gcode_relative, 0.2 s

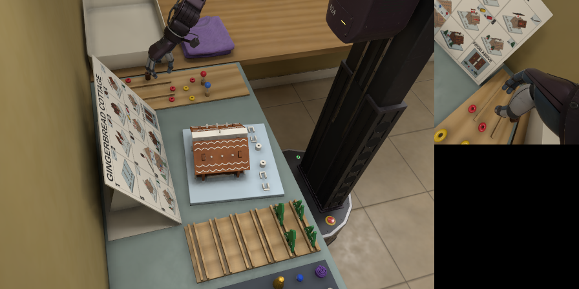R 594 -155 969, -1 2 -100, 99 16 -1, 34, tips 13 16 105, 20 63 106, 6 63 106, -8 34 55, -18 33 50. Base. Camera 702 751 1750, -20 -58 -79, -96 27 5

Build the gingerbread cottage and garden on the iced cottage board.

G91 G1 X12.2 Y-36.0 Z-13.9 A-0.7 B0.0 C-8.3 S34.1
